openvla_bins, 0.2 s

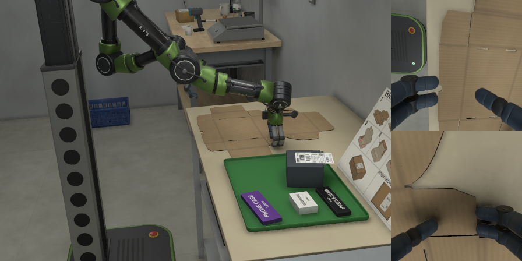R 295 45 1884, 4 89 45, 11 44 -89, 44, tips 0 -31 130, 12 30 131, -12 30 131. L 31 -140 2044, 20 90 38, 97 -22 2, 43, tips 0 31 129, 12 -29 130, -12 -29 130. Base. Camera 1589, -5 -92 -38

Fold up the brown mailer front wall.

127 126 134 128 128 128 89 128 128 128 128 128 128 128 128 128 128 128 128 128 128 128 88 128 128 128 128 128 128 128 128 128 128 128 128
